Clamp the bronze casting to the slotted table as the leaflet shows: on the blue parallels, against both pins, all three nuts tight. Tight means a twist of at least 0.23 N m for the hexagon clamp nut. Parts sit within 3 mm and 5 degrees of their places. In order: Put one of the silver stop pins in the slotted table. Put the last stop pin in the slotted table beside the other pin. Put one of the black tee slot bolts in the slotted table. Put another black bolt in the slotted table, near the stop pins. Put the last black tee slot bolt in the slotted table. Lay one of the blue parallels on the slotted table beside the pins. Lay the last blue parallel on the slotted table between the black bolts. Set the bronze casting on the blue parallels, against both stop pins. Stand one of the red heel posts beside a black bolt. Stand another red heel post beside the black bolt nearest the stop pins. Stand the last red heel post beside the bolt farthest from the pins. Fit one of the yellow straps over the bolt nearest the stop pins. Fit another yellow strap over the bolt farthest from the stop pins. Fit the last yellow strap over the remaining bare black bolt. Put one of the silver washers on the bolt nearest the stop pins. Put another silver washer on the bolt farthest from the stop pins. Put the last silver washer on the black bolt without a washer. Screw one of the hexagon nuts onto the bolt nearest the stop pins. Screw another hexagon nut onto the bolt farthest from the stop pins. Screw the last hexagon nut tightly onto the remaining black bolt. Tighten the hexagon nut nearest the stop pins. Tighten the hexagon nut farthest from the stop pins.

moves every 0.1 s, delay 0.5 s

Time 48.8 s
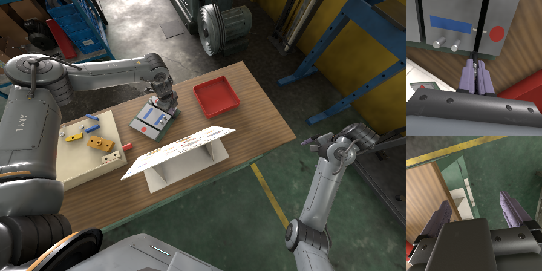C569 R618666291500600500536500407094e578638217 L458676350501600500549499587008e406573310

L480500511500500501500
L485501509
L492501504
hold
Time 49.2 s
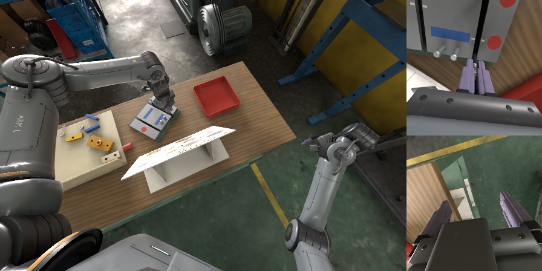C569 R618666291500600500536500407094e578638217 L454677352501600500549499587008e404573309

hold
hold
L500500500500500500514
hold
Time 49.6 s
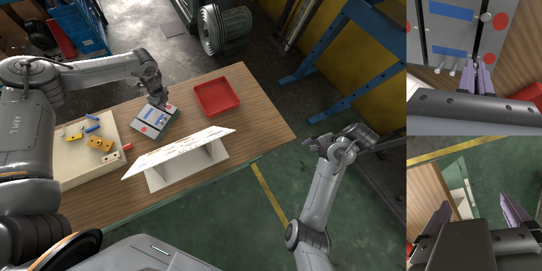C569 R618666291500600500536500407094e578638217 L446677356500600500549500587008e402573308

hold
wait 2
L500500500
L500496500
L500489500
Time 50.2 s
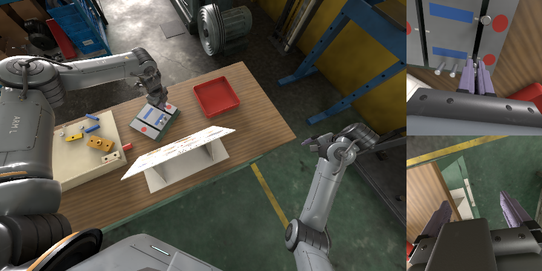C569 R618666291500600500536500407094e578638217 L446677356500600500549500587011e402573308

L497482498
L492477494
L482481487499501500500e477487489
L470491478499503500500e467491484
L462498472500504500500e459496476
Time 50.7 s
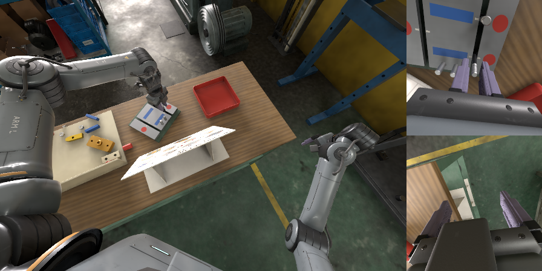C569 R618666291500600500536500407094e578638217 L446676356500600500549500587022e402572308

L458500469500504500500e457496473
L458499469500505500500
L458499470500505500500
L458499470499505500500
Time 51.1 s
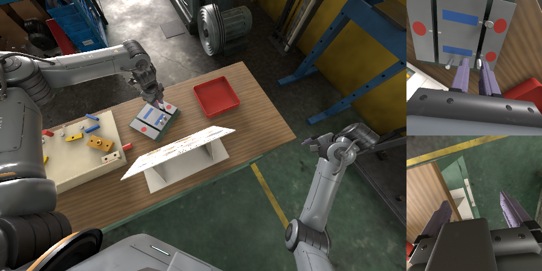C569 R618666291500600500536500407094e578639217 L442667353500600500550500587022e395568306

L458499469499506500500
L458499469500506500500
L458499469500506500500
L458499469500506500500
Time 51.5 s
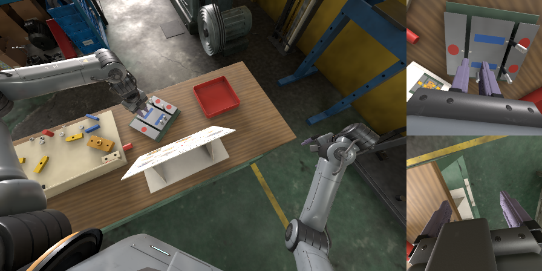C569 R618666291500600500536500407094e578638217 L424667340500600501555500583022e376566294

L458499469500506500500
L458500469499506501500
L458500469499507500500
L458499469500507500500
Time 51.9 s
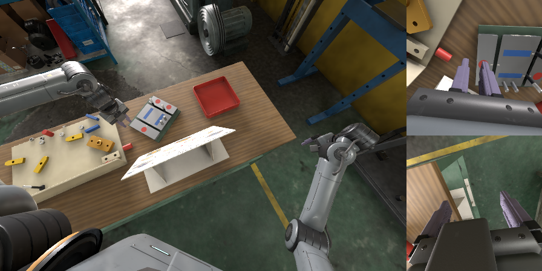C569 R618666291500600500536500407094e578638217 L405666326500600500562500578022e361568276

L458499469500506500500e491494456
L458499469500506500500
L458499470500506501500
L458499469500506501500
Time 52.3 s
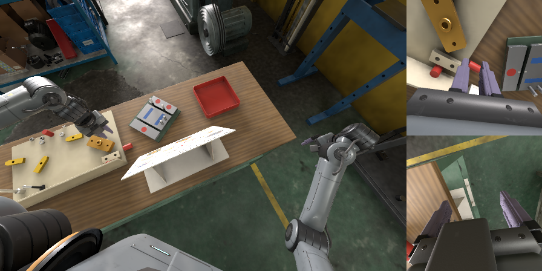C569 R618666291500600500536500407094e578638217 L387666313500600500569500572022e351570255

L458499469500506500500e500495462
L458499469500506500500e503495466
L458499469500506500500e504494470
L458499470500506500500e504492473
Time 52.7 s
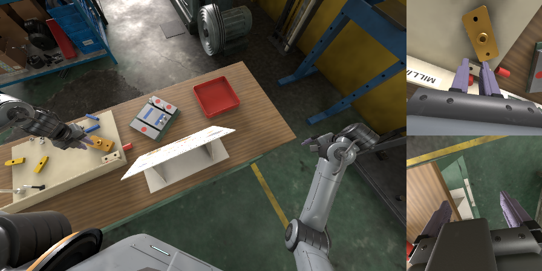C569 R618666291500600500536500407094e578638217 L370665300500600500576500565022e347568235

L458499469500506500500e505493478
Re501500500 L458499469500505500500e504493482
L458498469500504500500e504493485
L459499470500504501500e503491490
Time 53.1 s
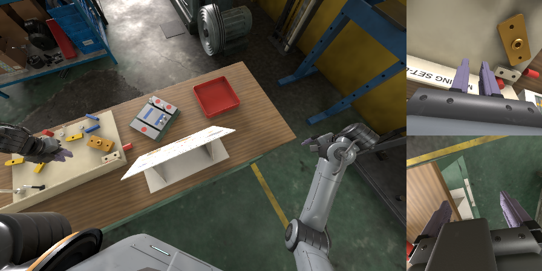C569 R618666291500600500536500407094e578638217 L349665285500600500582500557022e347565218

L460500471500504501500e503494492
L466499475500503500500e502496495
L477499483500502500500e501497497
L487499491e500498499
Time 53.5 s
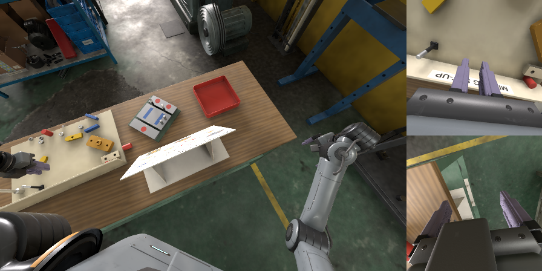C568 R612666290500600500534500406094e571639216 L327665276500600500587500549022e342562211

hold
L499500500
hold
hold
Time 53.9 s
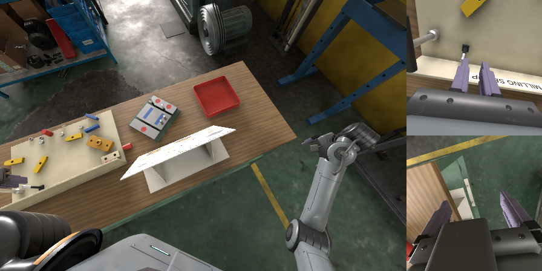C568 R612666289500600500534500406094e571639216 L307664262500600500590500543022e343560208

L501508500
L500517499
L500523499
L500524500
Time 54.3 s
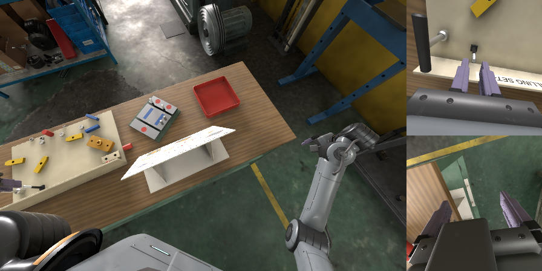C569 R618666291500600500536500407094e578638217 L310664256500600500590500544022e350559204

L500520501
L500513500
hold
L500501500
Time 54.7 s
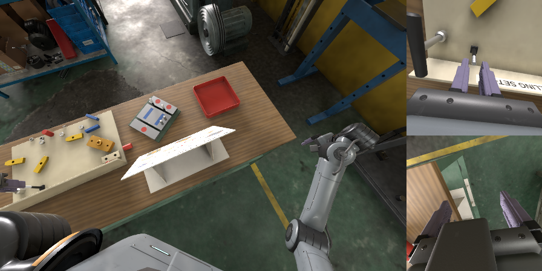C569 R618666291500600500536500407094e578638217 L310669256500600500590500544022e350561205

hold
hold
L500500500500501500478
hold
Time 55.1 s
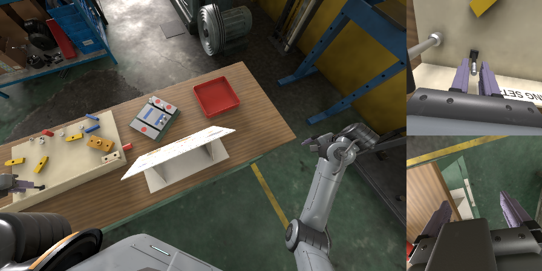C569 R618666291500600500536500407094e578638217 L310676256500600500590500544022e349565208

hold
hold
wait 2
L501497501
L504491503500499500500e501499495
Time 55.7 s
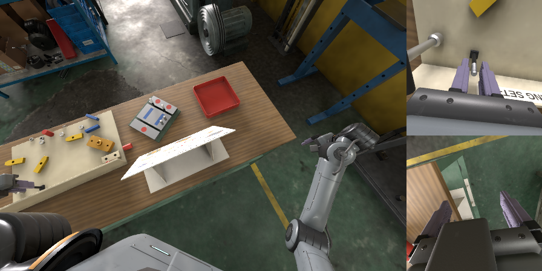C569 R618666291500600500536500407094e578638217 L310676256500600500590500543017e349565208

L511488511500498500500
L522490522500497500500
L531493532500496500500
L535494536500495500500e497505511
L537494537500494499500e496508514
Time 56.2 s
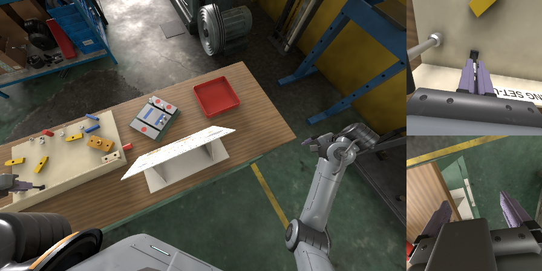C569 R618666291500600500536500407094e578638217 L310676256500600500590500543008e349564208

L537494537500493499500e495507519
L537495537500493500500e496505523
L537494538500492500500e496507527
L537494537500492500500e497508529
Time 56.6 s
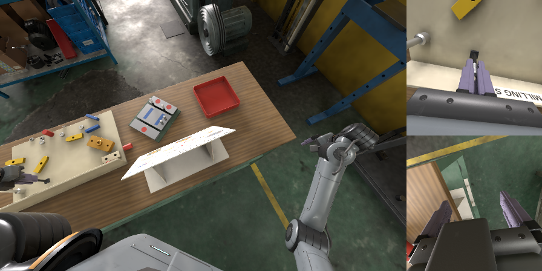C569 R618666291500600500536500407094e578638217 L319672265500600500588500547008e349564209

L537494537500492500500e498506533
L537494537500492499500e499499538
L537494537500492499500e501495540
L537496537500492500500
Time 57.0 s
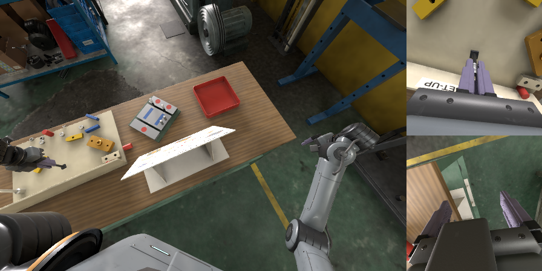C569 R618666291500600500536500407094e578638217 L336669281500600500583500556008e347567216

L538498536500492500500
L538499537500492500500
L537501537500492500500
L537503537500492500500
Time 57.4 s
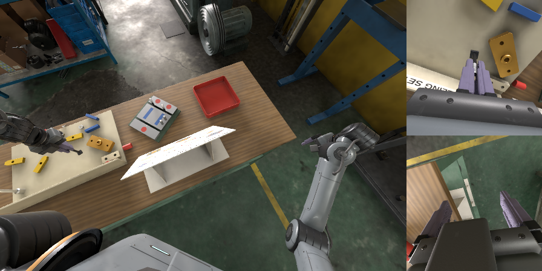C569 R618665291500600500536500407094e578638217 L350667296500600500576500565008e346568231

L537504537501492500500
L537504537501493500500
L537504537500494500500
L536504537500494500500e528499543
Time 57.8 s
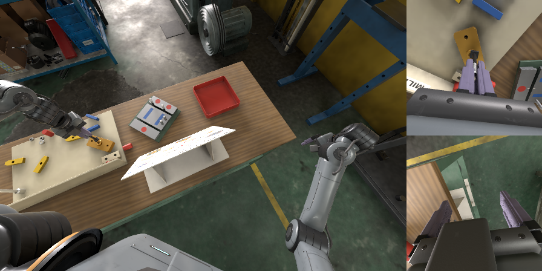C569 R618666291500600500536500407094e578638217 L369665314500600500567500575008e349568250

L535504535500494500500e530498541
L530503530501496500500
L521502520501498500500
L511501511500498500500
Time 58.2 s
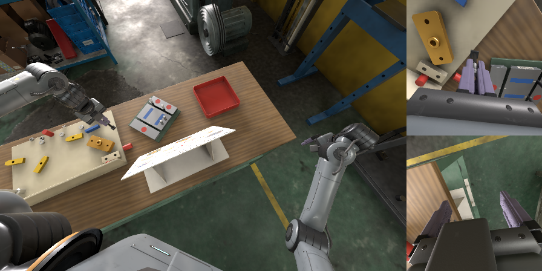C569 R618666291500600500536500407094e578638217 L385667331500600500557500582008e357569270

hold
hold
hold
L500500500
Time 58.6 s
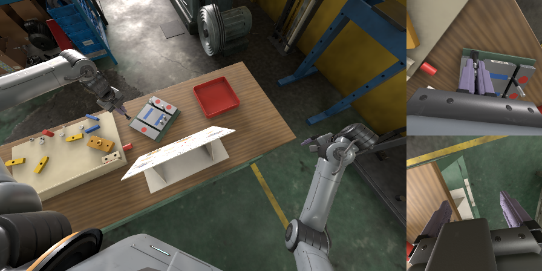C569 R618666291500600500536500407094e578639216 L400669346500600500550500586008e369570287

L500504500
L500511500500501500500
L500515500
L501513500
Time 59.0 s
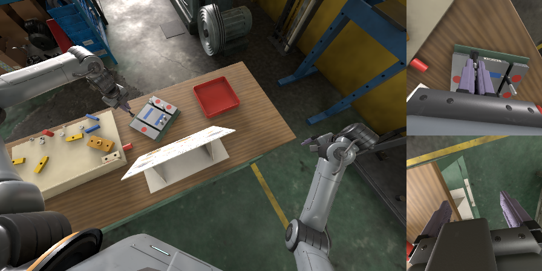C569 R618666291500600500536500407094e578638217 L403669349500600500549500587008e372570290

L501510499
L503506498
L506503497
L508501496
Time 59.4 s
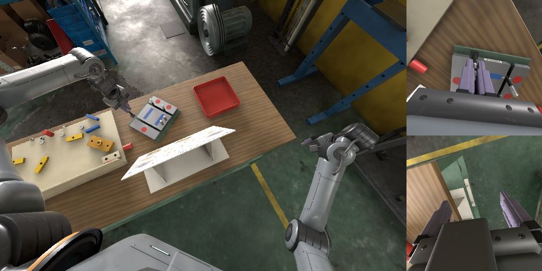C569 R618666291500600500536500407094e578638217 L403672349500600500549500587008e373571290

L509500495
L512500493
L517500490
L523500487
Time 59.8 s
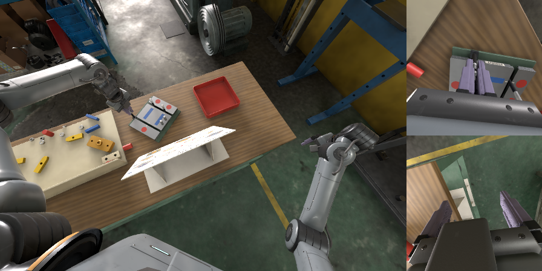C569 R618666291500600500536500407094e578638217 L404677348500600500549500587008e374572291

L525500486
L526500485
L524500487e506498506
L519500489
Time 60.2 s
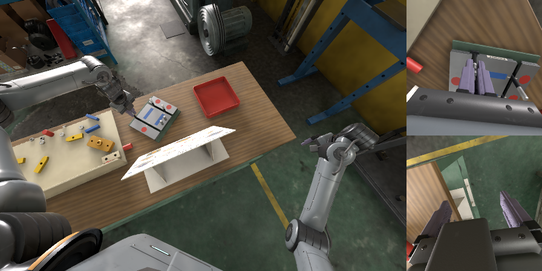C569 R618666291500600500536500407094e578638217 L408677346500600500549500587008e374573291

L513500493
hold
L501500500
hold
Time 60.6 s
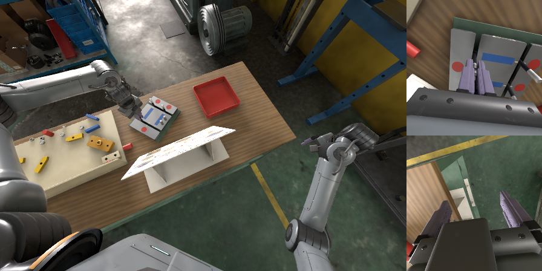C569 R618666291500600500536500407094e578638217 L419677340500600500549500587008e375573292

hold
L500500500500500500518
hold
hold
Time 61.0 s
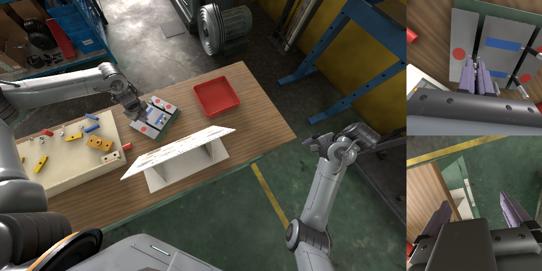C568 R612666290500600500534500406094e571639216 L420677339500600500551500586008e371573297

hold
hold
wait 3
L499496500
L499487500
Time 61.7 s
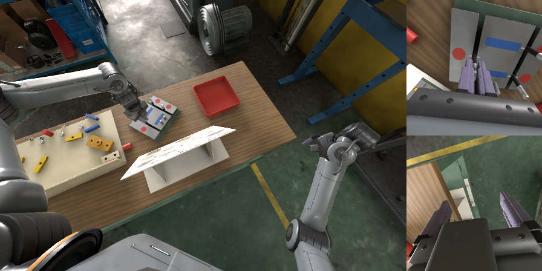C568 R612666290500600500534500406094e571639216 L420677339500600500551500586017e371573297

L496481501
L489479502
L476485503500499500500
L460496505500497500500
L450504507500497500500
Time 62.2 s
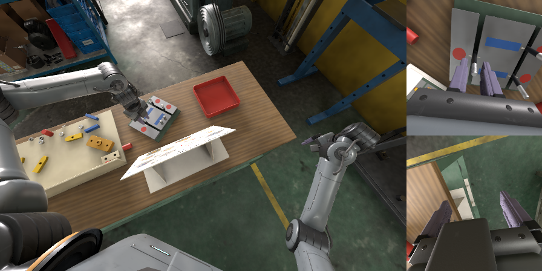C568 R612666290500600500534500406094e571639216 L420677339500600500551500586026e371573296

L447507507500497500500
L447508508500496500500
L447509508500496500500e491499489
L447508507500496500500e493498491
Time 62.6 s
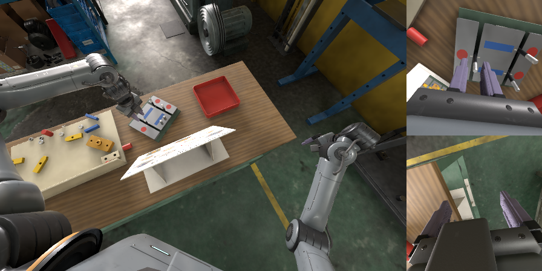C568 R612666290500600500534500406094e571639216 L414668340500600500551500586026e366570293

L447508508500496501500
L446509507500496501500
L447508508500496500500
L448508508500496500500
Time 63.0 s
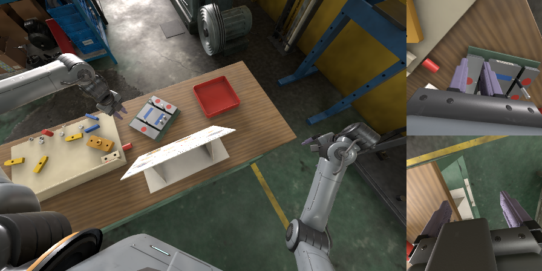C568 R612666290500600500534500406094e571639216 L391671344500600500546500589026e359571285

L449508508501496501500
L457507506
L470505504500499500500
L483502503500499500500
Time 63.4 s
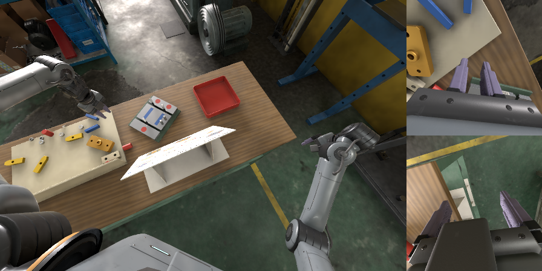C568 R612666290500600500534500406094e571639216 L368675347500600500540500592026e358572283

hold
L499500500
hold
hold
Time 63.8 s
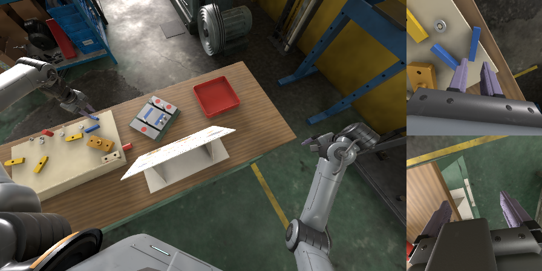C568 R612666290500600500534500406094e571639216 L348678350500600500536500593026e361575286

L500507500
L500515500
L500520500
L500521500
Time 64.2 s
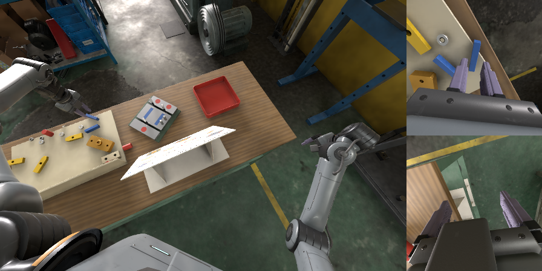C568 R612666290500600500534500406094e571639216 L341679351500600500535500594026e362576288

L500517500
L499511500
L500505500
hold
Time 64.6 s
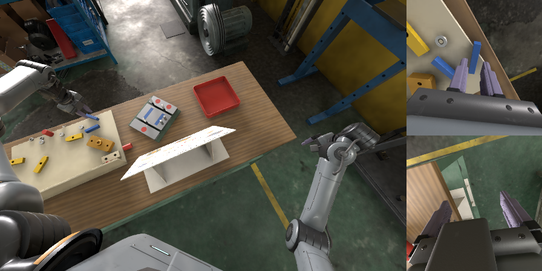C568 R612666290500600500534500406094e571639216 L341682351500600500535500594026e363577289

hold
hold
L500500501500500500474
hold
